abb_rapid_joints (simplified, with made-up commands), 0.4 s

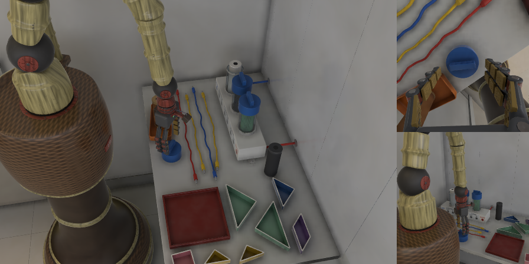R joints -19 16 61 97 2 6 -147, 388 125 87, 0 0 -100, -26 -97 0, 90. Torso joints 397. Camera 693 -830 1273, -13 65 -75, 98 20 0
MoveAbsJ [-19.2,15.7,61.5,96.8,1.6,5.6,-147.5], v10, fine, tool0;
g_MoveTo 90.3;
Set_torso [397.2];

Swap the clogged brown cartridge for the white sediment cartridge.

MoveAbsJ [-19.2,17.1,61.9,95.7,0.5,4.8,-146.5], v30, fine, tool0;
